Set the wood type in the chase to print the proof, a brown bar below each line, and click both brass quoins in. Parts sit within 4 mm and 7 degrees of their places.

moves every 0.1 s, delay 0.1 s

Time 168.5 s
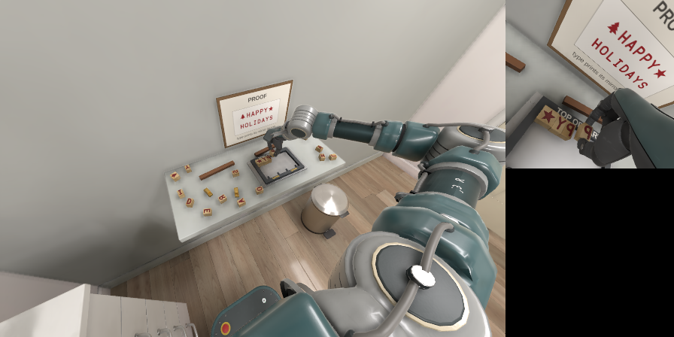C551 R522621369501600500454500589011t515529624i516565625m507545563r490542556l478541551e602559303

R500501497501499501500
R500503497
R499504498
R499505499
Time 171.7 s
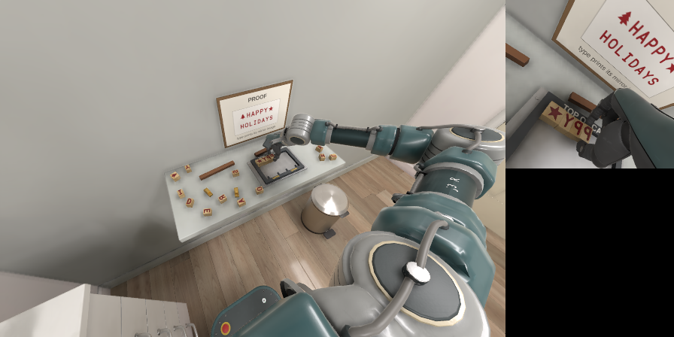C551 R521627369500600501453499588016t515525624i515568625m507544565r490542558l478541552e601560303

R500494498m499500506r500499505
R500491499r500500504l500500503
R504489500m500500502r500500504l500500502
R512487502500499500500m500500502r500500502l500500502
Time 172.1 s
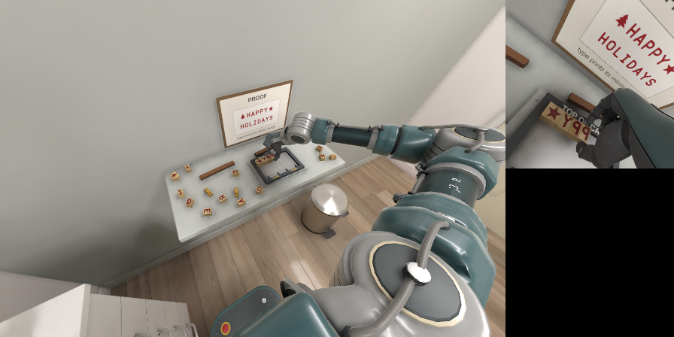C551 R521625369500600501453499588017t515524624i516570625m506543572r490541563l478540557e602559303

R526487506500497500500r500500502
R541490511500495500500m500501501
R552494514500494500500
R556496515500494500500
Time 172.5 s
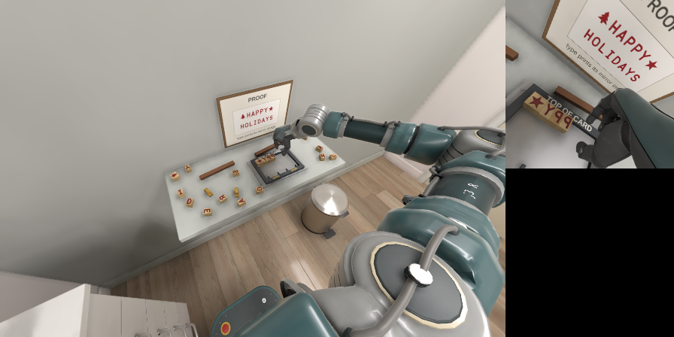C551 R535620373500600501448499586017t515524624i516570625m506543574r490540566l478540559e608557295

R557498515500493500500
R557500515500493500500
R555501514500494499500
R550503513500494499500
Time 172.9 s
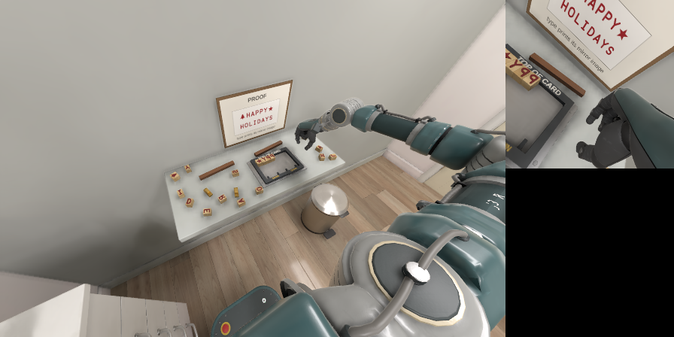C551 R559620380499600500441499581017t515524624i516570625m506544574r490540566l478540559e611555289

R540505510500495500500
R527509506500496500500
R514508502
R504504500
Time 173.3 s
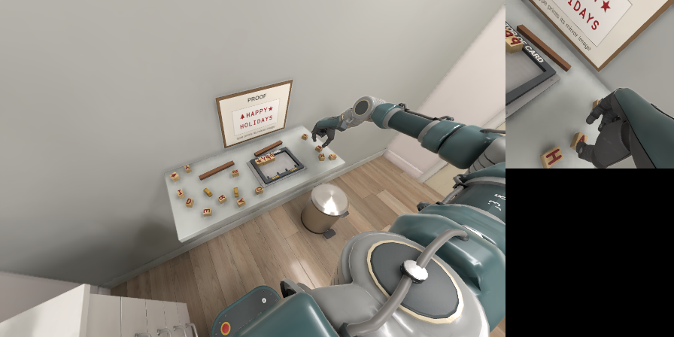C551 R574623385500600500436500577017t515524624i516570625m506544574r490540566l478540559e610556290

hold
hold
hold
R500504499
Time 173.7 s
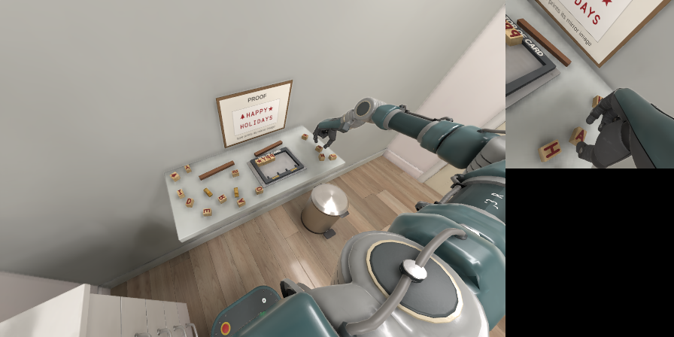C551 R575624385500600500436500577017t515524624i516570625m506544574r490540566l478540559e610556290

R501509500
R501512500
R500511499
R499506498
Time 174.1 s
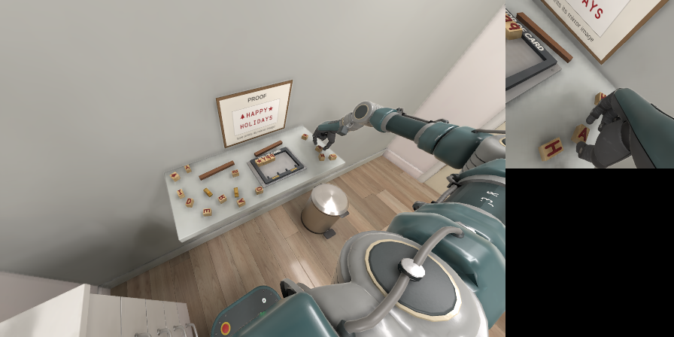C551 R575629385500600500436500577017t515524624i516570625m506544574r490540566l478540559e609556291

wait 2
R500499498
Rt500503500i499499500
R499500498t500505500i499497500
R499500498500501500500t500505500
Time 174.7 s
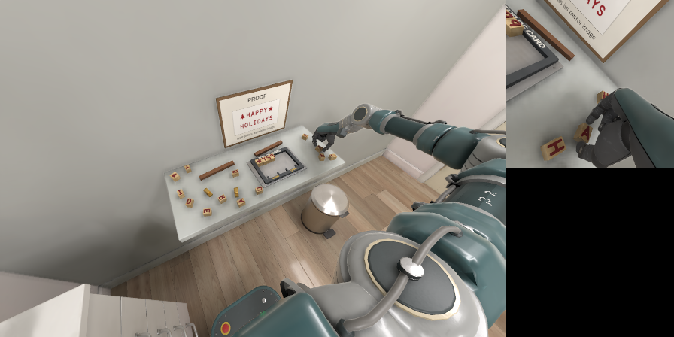C551 R575629385500600500436500577016t515526624i515569625m506544574r490540566l478540559e609556292

Rt500504500i500496500
Rt500504500i500496500
R499496499t500501500i500498500
R499491499t501506498i501494498m500500499r500500499l501500499
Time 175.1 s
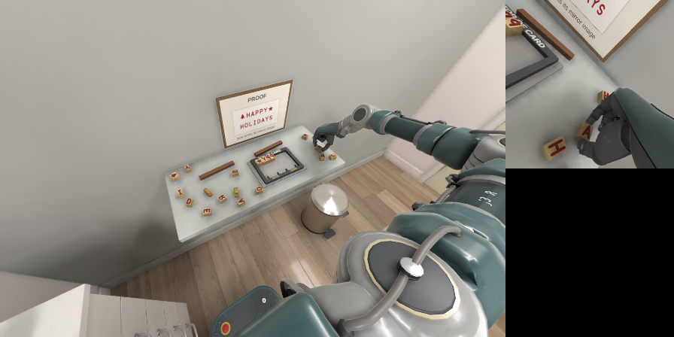C551 R575629385500600500437500577011t515529625i515567626m506544574r490540566l478540559e610556291

R499486498t501510497i502490497m500500497r500500497l501500497
R498483497t501511497
R488481495501501500500i502490498m500500497r500500497l501500497
R475480493500503500500i501490498m500500497r500500497
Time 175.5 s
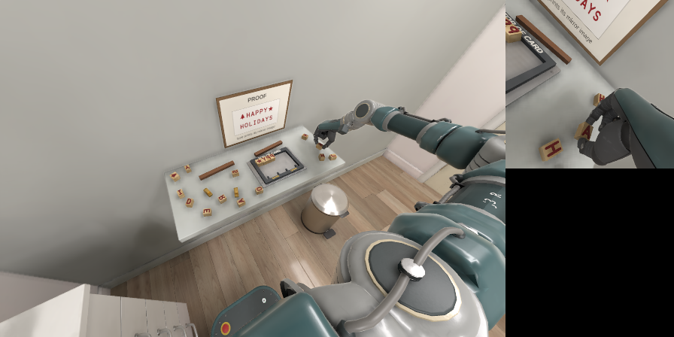C551 R575624385500600500437500577010t515530624i516566625m506544571r490540563l479540557e611556290

R457484488500505499500m500500497l500500498
R444490484500507499500m500500497r500500497l500500498
R437496482500508500500
R436499482500508501500m500500497r500501497l500501498
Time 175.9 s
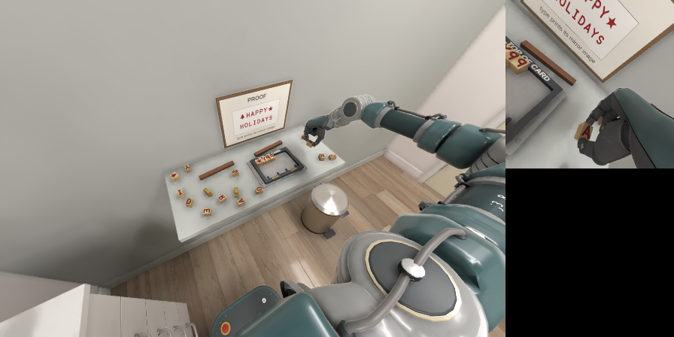C551 R555618380501600500443500582010t515530624i515566625m507544567r490540560l479540554e610555291

R437502482500507501500
R442503484500507500500m500500497l500501498
R456506487500506500500m500501498r500501499
R472507491501504500500e491503514
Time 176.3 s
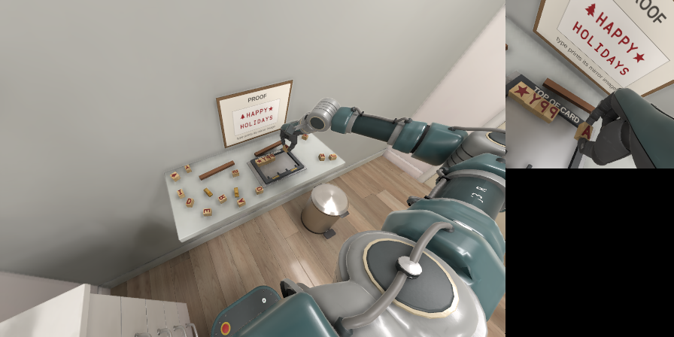C551 R530620373500600500451500587010t515530624i515566625m507544564r490541557l478541552e605559299

R487505495e496500507
Rr499501499l500501499e499499502
hold
hold
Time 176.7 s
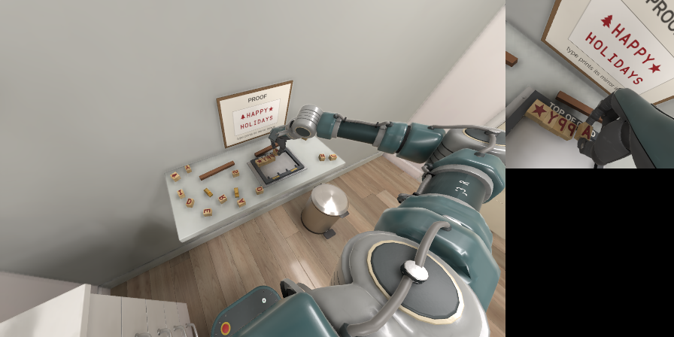C551 R525622371500600501453500588010t515530624i515566625m507545563r490542556l478542551e603559301

hold
R501500498
R502500498
R501502498
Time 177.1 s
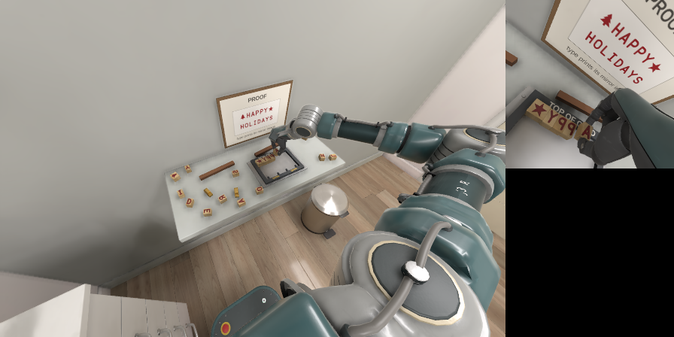C551 R526622371500600501453500588010t515530624i515566625m507545563r490542556l478542550e604559301

R500504498
R500506498
R500505499
R499505499
